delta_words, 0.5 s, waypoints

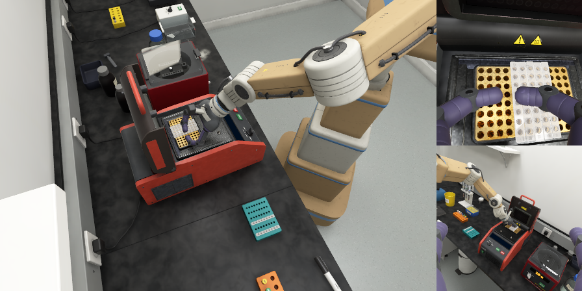R 374 194 955, -57 19 -80, -82 -20 54, 126, tips 0 -74 146, 0 74 147. L -108 683 463, -68 72 -10, -36 -20 91, 11, tips 0 14 128, 0 -14 130. Camera 878, -1 85 53, 100 1 0

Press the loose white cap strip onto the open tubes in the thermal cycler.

R left 2 near 1 L left 1 up 42 away 2 tipnear 1 close 11t500495502i500509500
